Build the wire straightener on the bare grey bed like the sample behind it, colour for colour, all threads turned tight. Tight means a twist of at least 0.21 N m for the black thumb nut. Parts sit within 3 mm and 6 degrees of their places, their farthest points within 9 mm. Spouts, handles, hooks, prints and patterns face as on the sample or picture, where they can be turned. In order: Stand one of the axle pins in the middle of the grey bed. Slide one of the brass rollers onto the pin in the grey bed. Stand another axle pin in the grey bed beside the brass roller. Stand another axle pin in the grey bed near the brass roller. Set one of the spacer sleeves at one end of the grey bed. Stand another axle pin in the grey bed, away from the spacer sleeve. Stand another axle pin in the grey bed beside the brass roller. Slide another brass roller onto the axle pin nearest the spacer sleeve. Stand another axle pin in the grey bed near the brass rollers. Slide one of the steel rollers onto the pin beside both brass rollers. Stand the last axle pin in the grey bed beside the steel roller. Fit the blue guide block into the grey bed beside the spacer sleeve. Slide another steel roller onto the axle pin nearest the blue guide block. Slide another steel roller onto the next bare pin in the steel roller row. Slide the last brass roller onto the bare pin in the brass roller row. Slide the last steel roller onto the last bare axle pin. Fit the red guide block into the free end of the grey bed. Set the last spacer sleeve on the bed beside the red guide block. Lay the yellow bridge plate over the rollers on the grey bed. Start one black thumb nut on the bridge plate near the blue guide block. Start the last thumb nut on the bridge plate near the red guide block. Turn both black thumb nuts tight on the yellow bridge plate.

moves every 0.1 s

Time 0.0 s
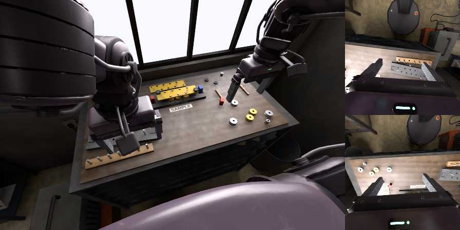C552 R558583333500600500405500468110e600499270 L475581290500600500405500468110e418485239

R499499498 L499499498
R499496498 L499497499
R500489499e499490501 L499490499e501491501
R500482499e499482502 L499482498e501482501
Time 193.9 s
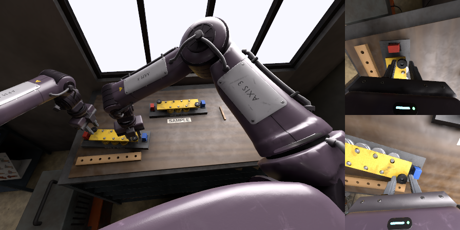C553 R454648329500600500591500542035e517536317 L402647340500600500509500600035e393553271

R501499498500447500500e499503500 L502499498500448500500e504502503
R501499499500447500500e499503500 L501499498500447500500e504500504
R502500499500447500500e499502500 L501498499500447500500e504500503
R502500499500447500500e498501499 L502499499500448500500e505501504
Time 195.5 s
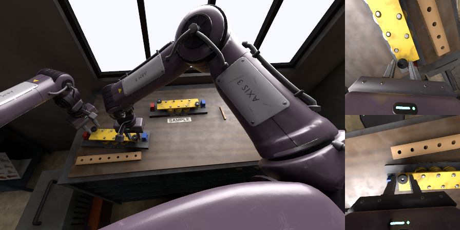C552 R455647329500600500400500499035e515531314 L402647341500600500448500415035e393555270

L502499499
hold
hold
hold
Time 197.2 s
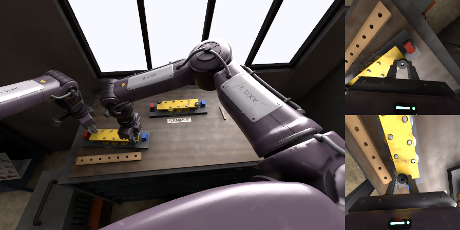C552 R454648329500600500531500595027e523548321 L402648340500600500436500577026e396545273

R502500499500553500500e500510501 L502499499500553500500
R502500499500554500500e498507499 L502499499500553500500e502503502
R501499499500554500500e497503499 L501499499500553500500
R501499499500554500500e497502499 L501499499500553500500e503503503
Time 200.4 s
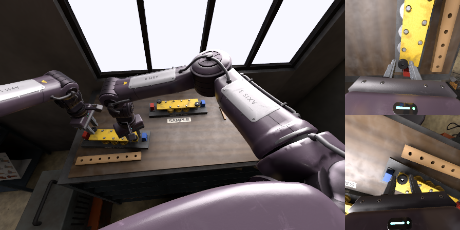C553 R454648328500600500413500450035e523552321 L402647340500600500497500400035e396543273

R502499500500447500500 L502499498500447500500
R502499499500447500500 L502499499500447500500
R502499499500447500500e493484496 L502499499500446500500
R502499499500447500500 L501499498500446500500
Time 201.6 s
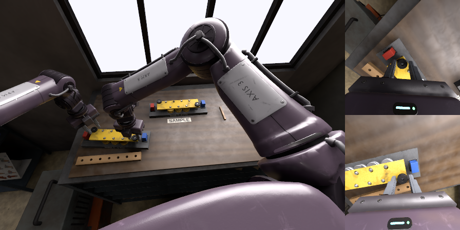C552 R454648329500600500600500494035e517537317 L402648341500600500557500582035e393554271

R502500499500447500500e498501499 L501500499500446500500
R501499499500447500500e498501499 L502498499500446500500e504501504
R501499499500447500500e498503500 L502499497500447500500e503499503
R502499499500447500500e499502500 L501498499500447500500e504500504
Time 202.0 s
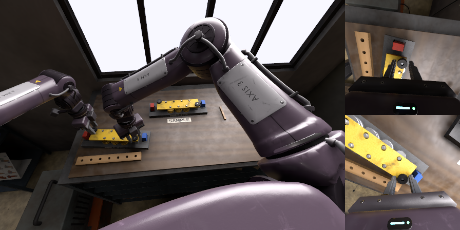C553 R454648328500600500573500569035e517537317 L403648340500600500479500598035e393553271

R502499499500447500500e499503500 L501500498500447500500e504501504
R501499499500447500500e499503500 L502499499500447500500
R501499499500447500500e498501499 L502499499500447500500e504503504
R501499499500447500500e498501499 L501500498500446500500e504502504
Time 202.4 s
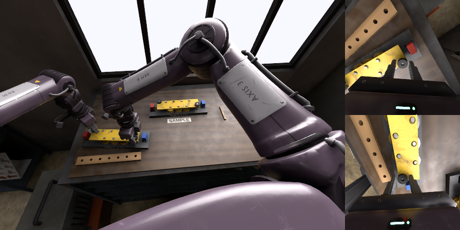C553 R454648328500600500499500600035e517536317 L402648340500600500414500551035e393553271

R502499499500447500500e499502500 L501498499500446500500e504501504
R502500499500447500500e498501499 L501499498500447500500e504501504
R502500499500447500500e498502499 L502498499500447500500e505503503
R501499499500447500500e499503500 L502499499500447500500
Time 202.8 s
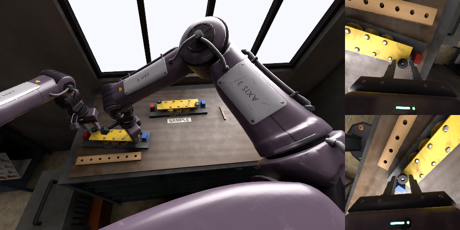C552 R454648328500600500427500568035e517536317 L402647341500600500404500472035e393553271

R501499499500447500500 L501499499500447500500
R501499500500447500500 L501499498500447500500e502510500
R501499499500461500500 L501499498500461500500
R502499499500483500500 L501499498500483500500
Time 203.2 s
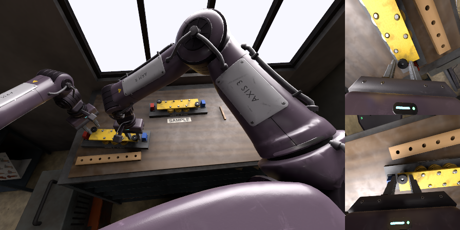C553 R454647328500600500400500502035e515532315 L402647340500600500447500415035e393557270

hold
R502499500500500500465 L502499499500500500465
hold
hold
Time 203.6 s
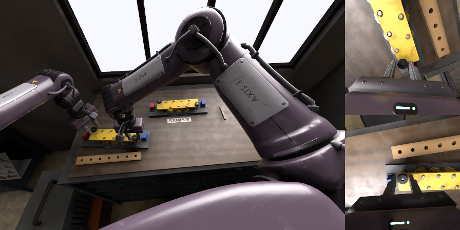C553 R454647328500600500400500498035e515532314 L402647340500600500451500413035e393557270

hold
hold
hold
R502500499500501500500
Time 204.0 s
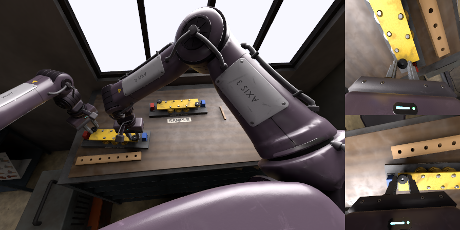C553 R454647329500600500400500498028e515532314 L402647340500600500450500413027e393557270

R502500499500515501500 L502499499501514500500
R502500499500537501500 L502499499501536500500
R502500499500550500500 L502499499500549501500e506489505
R502500500500553500500 L502499499500553501500
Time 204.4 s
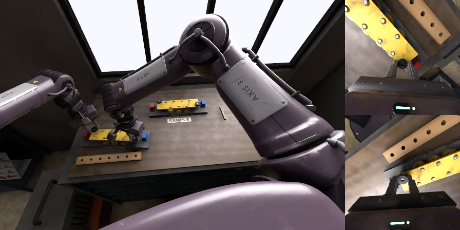C552 R454648328500600500410500543027e517536317 L403648340500600500417500444027e393555270

R502500500500553500500 L502499499500553500500
R502500499500554501500 L502499499500553500500
R502500499500554501500 L502499499500553501500
R502500499500554500500 L502499499500553501500e507488507
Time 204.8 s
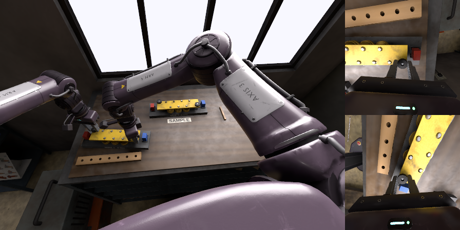C553 R455648329500600500469500595028e521544320 L402648340500600500403500522026e394551271

R501500498500554500500 L502499499500553500500
R501499499500554500500 L502499499500553500500
R502500499500554500500 L502499499500553501500
R501500499500554500500e500509499 L502499499500553501500e506498505
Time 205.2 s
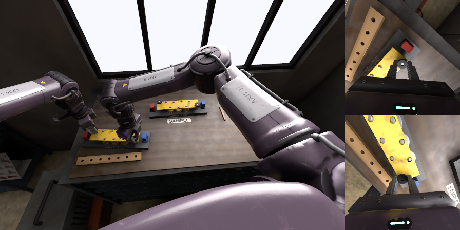C552 R454649329500600500548500588028e523551321 L402649340500600500450500586026e396546273

R501500499500554500500e498503499 L502499499500553500500e503501503
R501499499500554500500e498504498 L501499499500553500500e502502502
R501499499500554501500e499502499 L501499499500553500500e502502502
R502499499500553500500e498502500 L502499499500553500500e503502503
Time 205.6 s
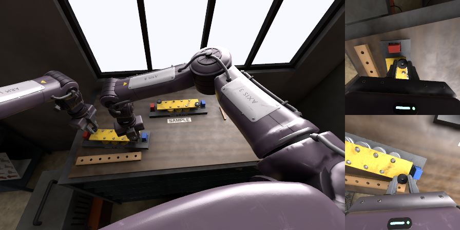C553 R454648328500600500597500525028e523551321 L402648340500600500529500596026e396545272

R502499499500554500500e497501499 L502499500500553500500e503504503
R502499500500554500500e498502499 L502499500500553500500e503504503
R502499500500554500500e498502499 L502499500500553500500
R502500500500554500500e498501499 L502499500500553500500e504501504
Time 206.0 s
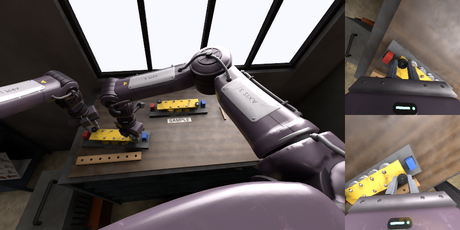C552 R454648329500600500585500447028e523551322 L403648340500600500589500545026e396544273

R502500499500554500500e498500500 L502499500500553500500e502505503
R502500499500554500500e498500499 L502499500500553500500e504504504
R502500499500554500500e498501499 L502499500500553500500e504503504
R502500499500553500500e498503499 L502499500500553500500e501503502
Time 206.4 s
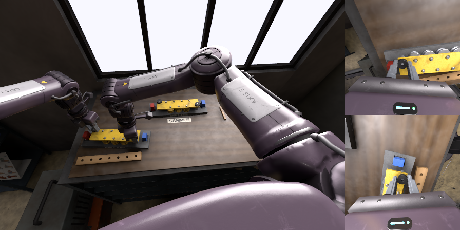C552 R454648329500600500519500402028e523551322 L402648340500600500594500466026e396545273

R502499499500554500500e497501500 L502499500500553500500
R502499499500554500500e498502499 L502499500500553500500e503500503
R501499499500553501500e498502499 L502499500500553500500e502506502
R501500499500553501500 L502499500500553500500
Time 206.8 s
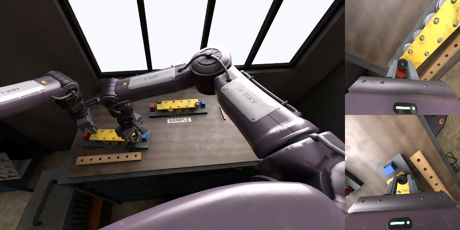C552 R454648329500600500442500419029e523551322 L402648340499600500539500408026e396545273

R501499499500554500500e499513500 L502499500500553500500
R502499499500554500500 L502499500500553500500
R502500499500540500500 L502499499500539500500
R502500500500517500500 L502499499500517500500
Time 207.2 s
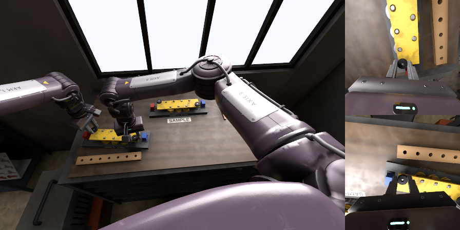C552 R454648328500600500402500478028e524557322 L402648340500600500468500405026e398541274

hold
R502500500500501501500
hold
R502500500500501500510 L502499499500500500510
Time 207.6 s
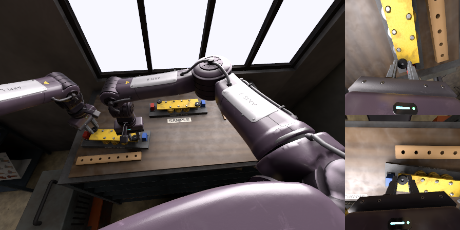C552 R454648328500600500402500482027e525557322 L402648340500600500465500406026e398540274

R502500500500501500508 L502499499500500500509
hold
hold
R501499499
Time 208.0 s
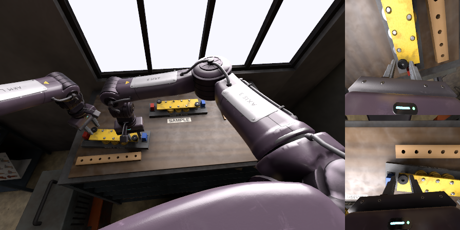C553 R454648329500600500402500482037e524557322 L402648340500600500465500406036e398540274

R501499499500486500500 L501498499500486500500
R501499498500464500500e495488498 L501498499500464500500
R500499498500451501500 L501499498500450500500
R501499499500448501500 L500500498500447500500
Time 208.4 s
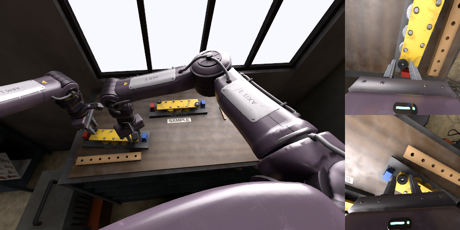C552 R454648328500600500426500433035e523553322 L402648340500600500521500402035e396544273

R502499499500447500500 L501500499500447500500
R502499500501447500500e492484496 L501499499500447500500
R501499499500447500500 L502499498500447500500
R501498499500447500500 L501499498500447500500
